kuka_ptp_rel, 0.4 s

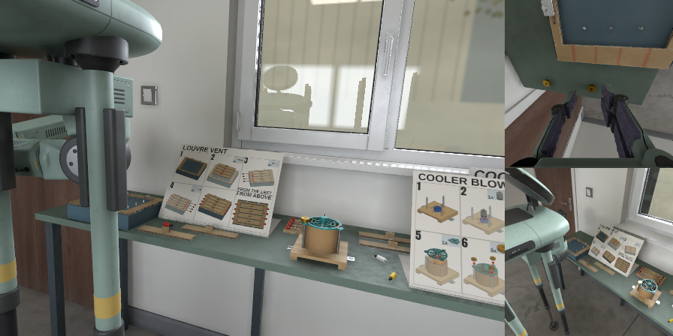R joints -103 86 76 111 106 94 84, 580 413 851, 22 27 -94, -98 1 -22, 42. Torso joints 589. Base. Camera -302 -538 1114, 94 30 -16, 32 -95 6

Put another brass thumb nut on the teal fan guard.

PTP_REL {A1 0.43, A2 -3.52, A3 4.00, A4 -6.34, A5 5.08, A6 -4.96, A7 2.62}
